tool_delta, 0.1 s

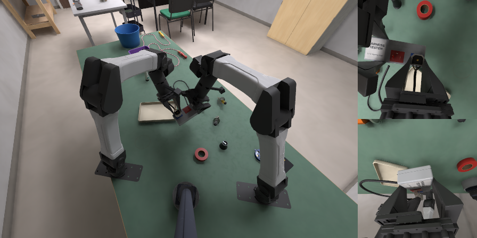R 81 521 451, -39 91 -14, 55 11 -82, 59. L -9 499 409, 38 88 -30, -84 19 -50, 29. Camera 1436, 0 81 59, 100 0 0

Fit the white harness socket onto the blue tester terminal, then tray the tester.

R498499498500506500490 L499501501498497498490
